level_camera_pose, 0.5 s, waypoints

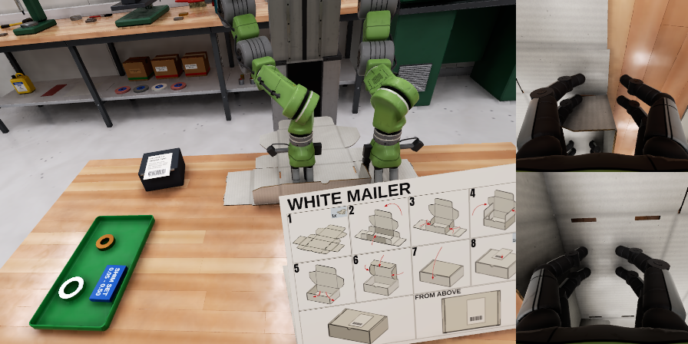R 68 584 643, 0 100 0, 1 0 100, 39, tips 18 -28 147, 18 28 147, -18 29 147, -18 -27 147. L 265 567 592, 0 100 -1, -1 -1 -100, 50, tips 18 33 147, 18 -32 146, -18 -40 148, -18 33 147. Base. Camera 601, -6 63 77, 99 10 0
R517646411500600500501500600039t500500500i500500500m500500500r500500500 L566642398500600499499499400050t500500500i500500500m500500500r500500500 B500500500

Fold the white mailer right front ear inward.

R517648411500600500502500600042t500499500m500494500r500495501 L558642398500600499499499400036t500493500i500507499m500508498r500492499
